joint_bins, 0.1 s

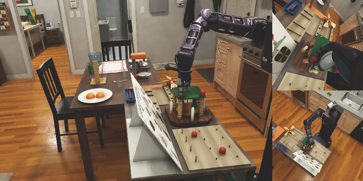R joints 108 3 -132 76 115 -79 163, 521 -32 165, 7 25 -96, -24 -94 -26, 19, tips 13 23 105, 20 54 105, 5 54 105, -9 36 47, -18 35 43. Torso joints 756. Base. Camera 792 913 617, -5 -91 -40, -100 8 -5

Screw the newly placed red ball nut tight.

135 118 106 122 159 138 133 13 128 128 128 128 128 128 128 128 128 128 128 128 128 128 128 128 128 128 128
